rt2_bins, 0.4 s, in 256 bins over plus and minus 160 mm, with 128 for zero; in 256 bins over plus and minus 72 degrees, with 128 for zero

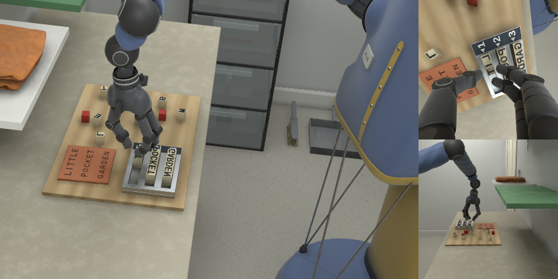R 759 15 85, -13 3 -99, -77 63 12, 22, tips 0 -23 176, 15 25 179, -15 18 176. Base. Camera 955 1358 1148, -22 -76 -61, -97 21 9

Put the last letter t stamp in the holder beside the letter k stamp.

0 136 60 130 130 121 178 216 128 128 129 128 127 128 128 129 129 128 128 128
